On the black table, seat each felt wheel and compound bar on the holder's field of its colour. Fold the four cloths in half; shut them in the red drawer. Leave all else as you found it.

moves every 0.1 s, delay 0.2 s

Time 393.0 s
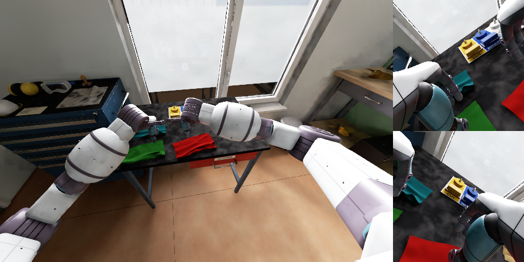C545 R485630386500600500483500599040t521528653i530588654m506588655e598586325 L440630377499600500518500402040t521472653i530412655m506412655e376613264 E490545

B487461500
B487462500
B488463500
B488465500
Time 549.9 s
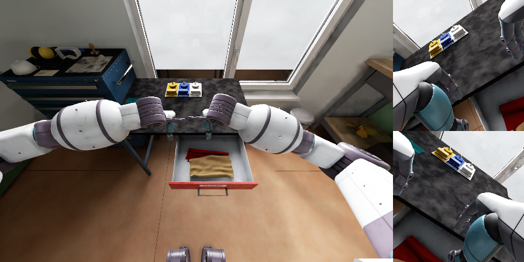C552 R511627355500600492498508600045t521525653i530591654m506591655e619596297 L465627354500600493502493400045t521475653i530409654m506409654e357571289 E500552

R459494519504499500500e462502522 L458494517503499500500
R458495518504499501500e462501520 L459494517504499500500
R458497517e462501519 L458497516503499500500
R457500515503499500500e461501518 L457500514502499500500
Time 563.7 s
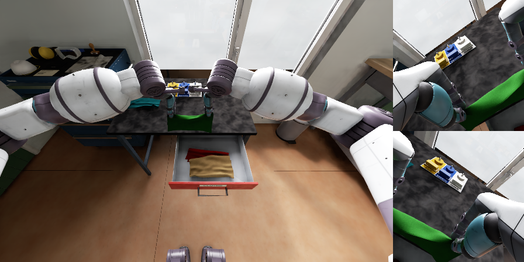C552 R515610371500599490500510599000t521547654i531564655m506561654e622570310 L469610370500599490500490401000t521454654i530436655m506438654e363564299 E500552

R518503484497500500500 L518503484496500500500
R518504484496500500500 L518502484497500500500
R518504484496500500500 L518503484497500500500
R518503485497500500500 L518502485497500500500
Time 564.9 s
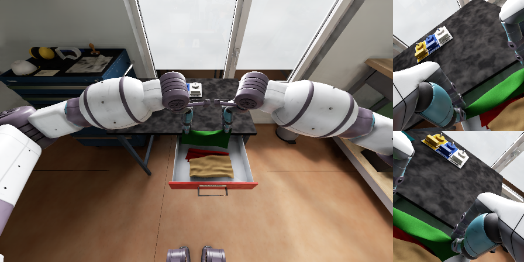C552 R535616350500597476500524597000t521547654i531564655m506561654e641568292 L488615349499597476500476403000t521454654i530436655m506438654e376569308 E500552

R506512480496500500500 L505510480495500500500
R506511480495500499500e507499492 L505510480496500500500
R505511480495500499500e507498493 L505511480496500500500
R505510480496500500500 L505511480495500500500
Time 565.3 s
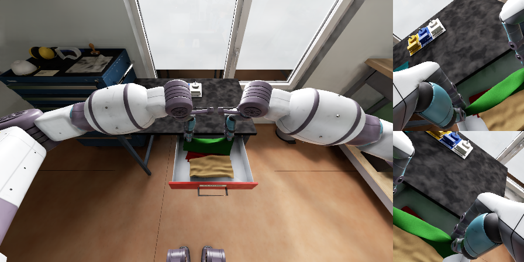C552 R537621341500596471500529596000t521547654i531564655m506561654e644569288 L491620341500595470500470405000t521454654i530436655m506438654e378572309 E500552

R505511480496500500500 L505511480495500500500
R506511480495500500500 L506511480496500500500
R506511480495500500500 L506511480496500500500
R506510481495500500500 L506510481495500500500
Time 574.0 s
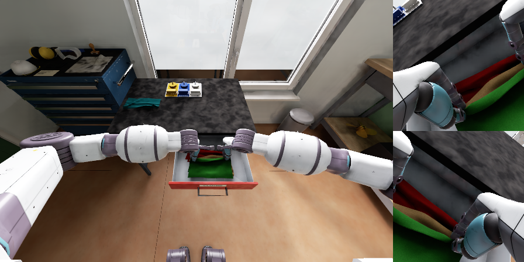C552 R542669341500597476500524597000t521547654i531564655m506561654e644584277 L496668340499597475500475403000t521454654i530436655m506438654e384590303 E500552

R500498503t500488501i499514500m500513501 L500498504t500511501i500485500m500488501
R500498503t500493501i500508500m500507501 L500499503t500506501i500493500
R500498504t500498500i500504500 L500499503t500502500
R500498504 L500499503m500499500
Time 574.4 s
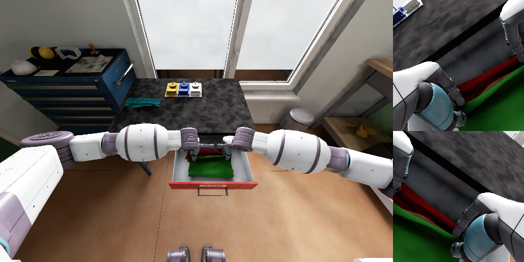C552 R543668342500597476500524597016t521539653i530575654m506575654e644584278 L496667342499597476500475403018t521461653i530423655m505424654e384590304 E500552

hold
R500499501t500499500i500501500m500502500 L500499501t500501500
R500497500e500496503 L500497501i500499500m500499500
R500495501m500501500 L500495501
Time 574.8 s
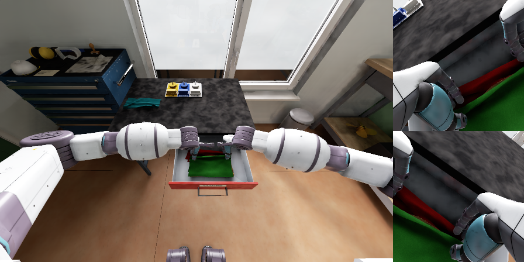C552 R543667344500597476500524597022t521537653i530579654m506579654e644584278 L496667343500597475500475403022t521463653i530421655m505420655e384590304 E500552

R500492501 L500492501t500501500
R500490501 L500489501e498493503
R500486501 L500486502e498491504
R500486501 L500486501e498492504
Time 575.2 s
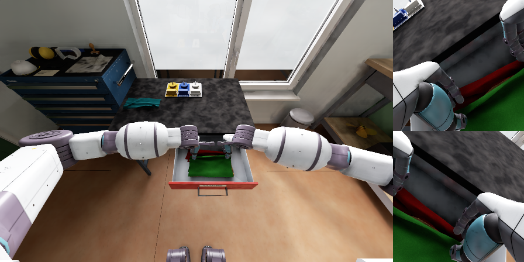C552 R543666344500597476500524597024t521536653i530580654m506580654e644582279 L496665343500597475500475403024t521464653i530420655m505420655e384589304 E500552

R500488501 L500488501
R500490502 L500490501
R500494501
L500498501
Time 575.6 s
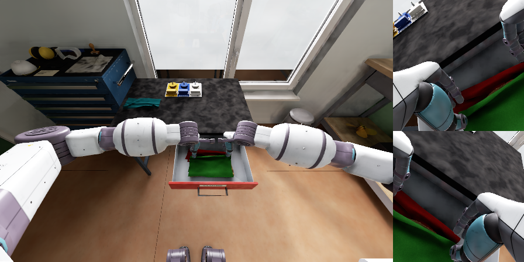C552 R542660344500597476500524597024t521536653i530580654m506580654e645580280 L496659344500597476500476403024t521464653i530420655m505420655e383586306 E500552

R500500500
hold
hold
hold
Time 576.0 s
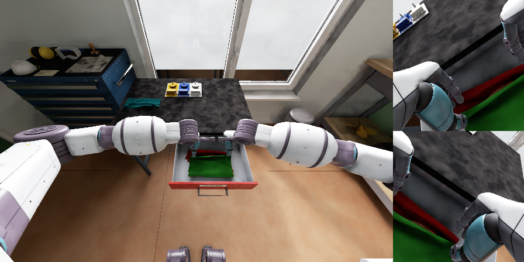C552 R542658345500597476500524597024t521536653i530580654m506580654e645580280 L496658344500597476500476403024t521464653i530420655m505420655e383585306 E500552

L500500499
L500501499499501500500
L500503499498503500500
L500505499498505500500
L499506498498506500500
L499507497497507500500
L499508497496508500500
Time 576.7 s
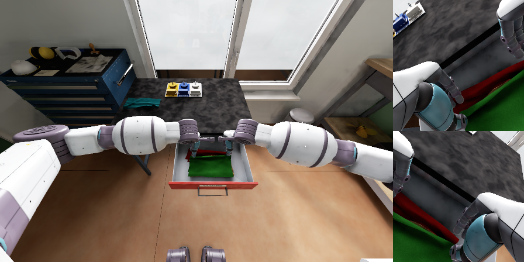C552 R542658345500597476500524597024t521536653i530580654m506580654e645579280 L496659344498596474496474404024t521464653i530420655m505420655e383585306 E500552

L499509497496508500500
L499510497497507500500
L499511498497505500500e501499501
L500513499498503500500
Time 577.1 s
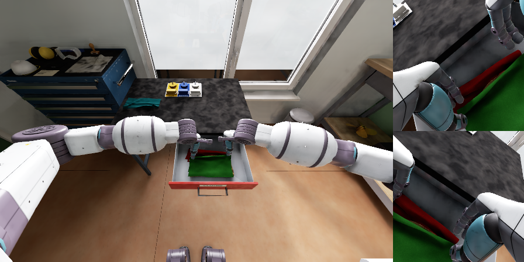C552 R542658345500597476500524597024t521536653i530580654m506580654e645579280 L496662342495595469486469406024t521464653i530420655m505420655e383585306 E500552

L500513500
L500512499499501500500
L500509500
L500506500
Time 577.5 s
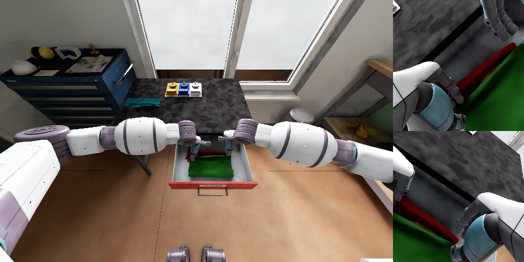C552 R542659345500597476500524597024t521536653i530580654m506580654e645579280 L495667342493594467481466408024t521464653i530420655m505420655e383586306 E500552

L500504499
L500502500
hold
hold
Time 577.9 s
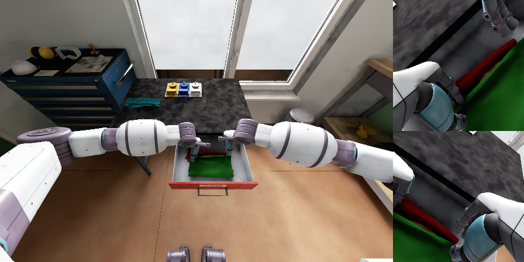C552 R542659345500597476500524597024t521536653i530580654m506580654e645579280 L495670342493594466481466408024t521464653i530420655m505420655e383587305 E500552

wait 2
L500500500501500500500
L500501501502500500500
L500502502503500499500
L500502503504500499500
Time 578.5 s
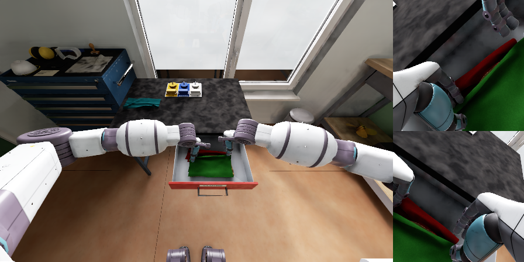C552 R542659345500597476500524597024t521536653i530580654m506580654e645579280 L495670342493594467481466408024t521464653i530420655m505420655e384587305 E500552

L501501503505500499500
L501501504507500499500
L501501504508500498500
L501500503507500498500
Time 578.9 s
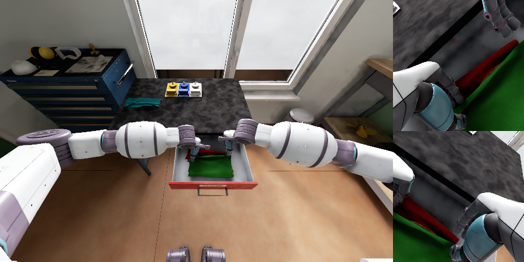C552 R542659345500597476500524597024t521536653i530580654m506580654e645579280 L496671343494596472480471406024t521464653i530420655m505420655e383588304 E500552

L500499503507500498500e496500497
L500499503507500499500
L500499503507500499500
L501498503507500498500
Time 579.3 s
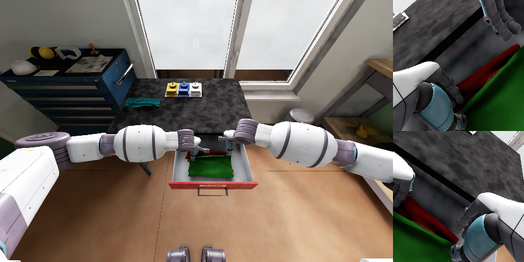C552 R542658345500597476500524597024t521536653i530580654m506580654e645579280 L496671345496598482480481404025t521464653i530420655m505420655e381589302 E500552

L501498503507500498500
L501497503507501498500
L501498503507500499500
L500499503507500499500
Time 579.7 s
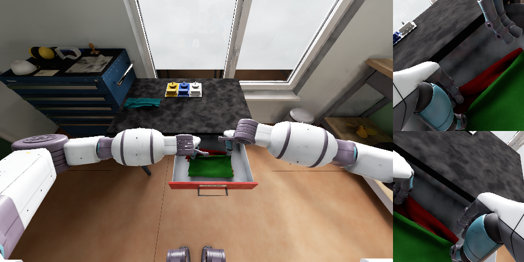C552 R542658345500597476500524597024t521536653i530580654m506580654e645579280 L496670347498600492479491403025t521464653i530420655m505420655e380590300 E500552

L501499503506500499500
L500499504506500498500
L501498504506500498500
L501499504507500499500
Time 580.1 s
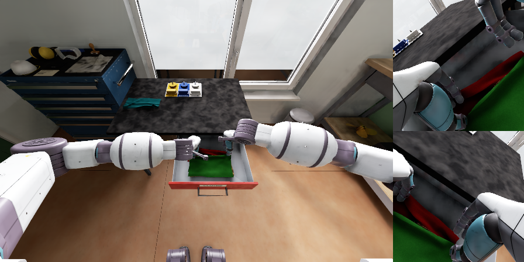C552 R542658345500597476500524597024t521536653i530580654m506580654e645579280 L497669348500600501479501402025t521464653i530420655m505420655e379592298 E500552

L501499504507500499500e499502498
L501500504506500499500
L501500505505500499500
L501501505505500498500
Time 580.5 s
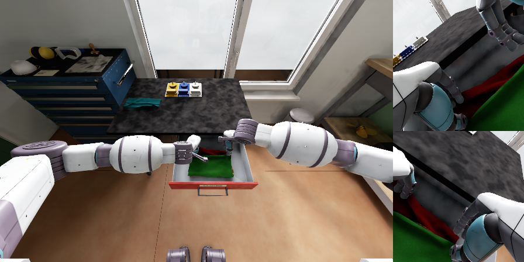C552 R542658345500597476500524597024t521536653i530580654m506580654e645579280 L497668351502599510479510403025t521464653i530420655m505420655e378593297 E500552

L500500505505500498500
L500500505505500499500
L501500504504500500500
L501501502503500500500
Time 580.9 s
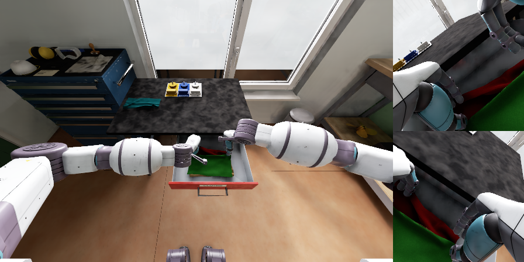C552 R542658345500597476500524597024t521536653i530580654m506580654e645579280 L497668353504598517479518404025t521464653i530420655m505420655e378595295 E500552

hold
L500499500
L500496500
L500493499501499499500
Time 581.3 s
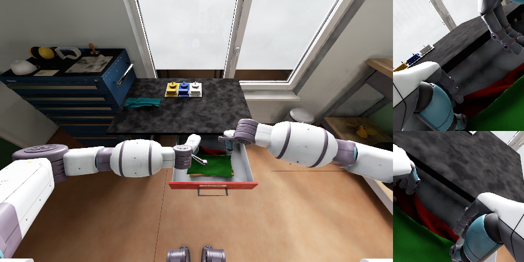C552 R542658345500597476500524597024t521536653i530580654m506580654e645579280 L498668354504598521479522405025t521464653i530420655m505420655e378596295 E500552

L500490497501498499500
L501486496501497500500e501497502
L501482496500497501500e502495505
L501482495498496501500e503496506
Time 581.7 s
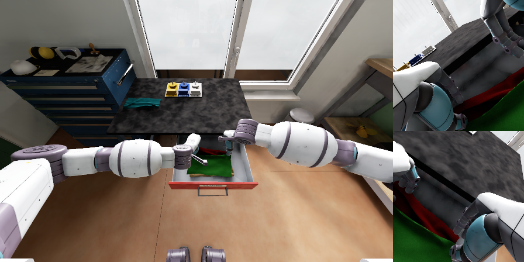C552 R542658345500597476500524597024t521536653i530580654m506580654e645579280 L498666354505597522481523404025t521464653i530420655m505420655e378596294 E500552

L501485493496495501500e503498505
L501487495496496501500e504497506
L501489495497497501500e503497505
L500494496498498501500
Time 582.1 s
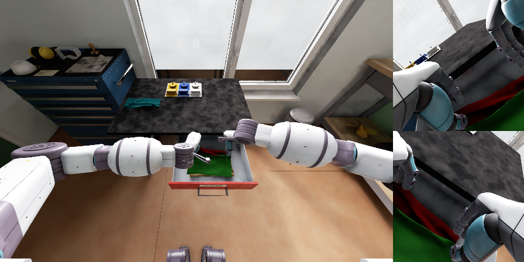C552 R542659345500597476500524597024t521536653i530580654m506580654e645580280 L498659351503598520486521403025t521464653i530420655m505420655e379594296 E500552

L500495498499499500500
L501498500499499500500
hold
L500500500
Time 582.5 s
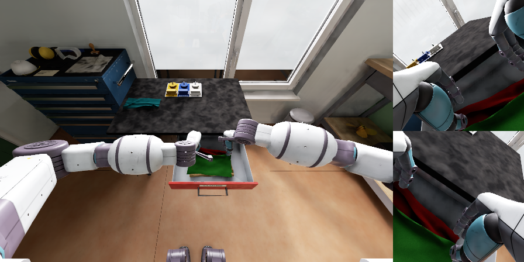C552 R542659345500597476500524597024t521536653i530580654m506580654e645580280 L498656350502598517489517402025t521464653i530420655m505420655e379594297 E500552

hold
Li500499500
Lt518493500i501484502m500494502
Lt548472490i502455498m500465506
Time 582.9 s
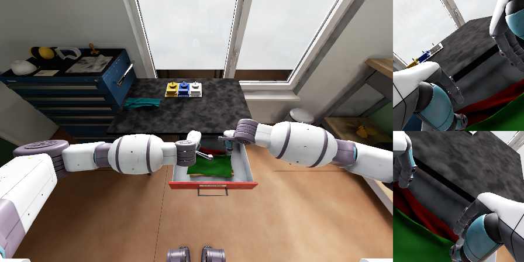C552 R542659345500597476500524597024t521536653i530580654m506580654e645579280 L498656350502599517490517402025t521464653i530420655m505420655e380594298 E500552

Lt562449472i505426482m500425496
Lt546433453i506423466m501411478
Lt506430445i505453473m501432472
Lt488454463i504463473m502452473
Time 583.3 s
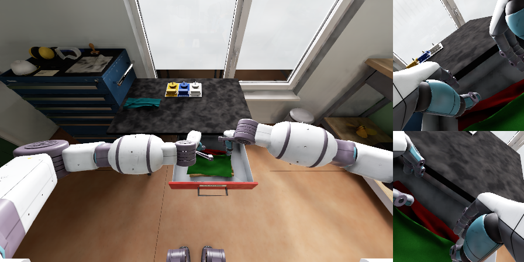C552 R542659345500597476500524597024t521536653i530580654m506580654e645579280 L498656349501599516490517402041t578431639i533366650m505373661e380594298 E500552

Lt489480483i502482488
Lt498501502i498494497m501475484
Lt497518512i494525513m500516500
Lt485534516i490563517m501571484
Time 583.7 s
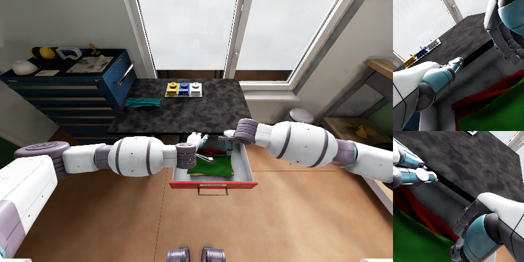C551 R543658345500597476500524597024t521536653i530580654m506580654e645580281 L498658346501599513490513401005t577375593i534349642m505351656e380595298 E500552

Lt470549510i493582508m503585448
Lt461553495i498568500m503567437
Lt472536491i501534495
Lt481522492i501512497
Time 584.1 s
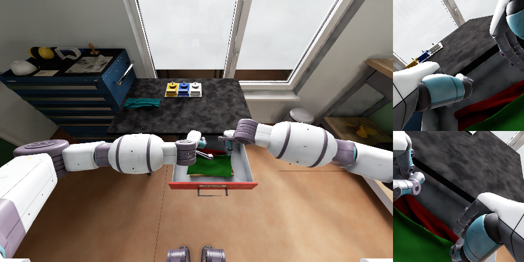C552 R542659345500597476500524597024t521536653i530580654m506580654e645579280 L498656350501599516490516402000t555414609i525419658m507434625e380594297 E500552

Lt492504495i501504499
Lt498502498i501505499m500500499
R501499501 L501502500t498501499
R502498500 L501503500500501500500t498501499i500502499
